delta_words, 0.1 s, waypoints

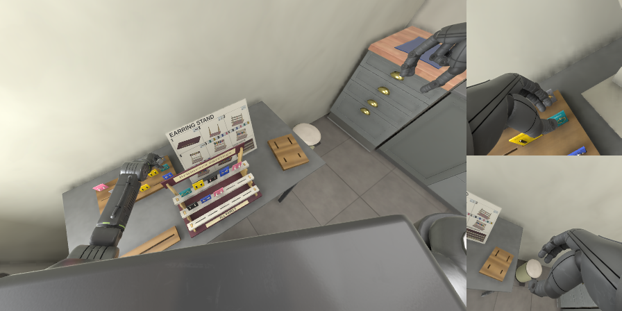R 352 205 293, -1 100 0, -15 0 99, 36, tips 13 15 104, 20 63 105, 5 63 105, -9 34 56, -18 32 50. L -340 712 378, 27 95 16, 52 0 -86, 19, tips 12 -23 105, 20 -56 105, 5 -55 105, -8 -34 55, -18 -33 50. Base. Camera 1575, 0 86 51, 100 0 0

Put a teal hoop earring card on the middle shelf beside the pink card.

R right 0 tipaway 0 open 1t500499500i500501500m500500500r500500500l500500499 L down 5 close 5t500496500i500503500m500504500r500500499l501501499 B499501500
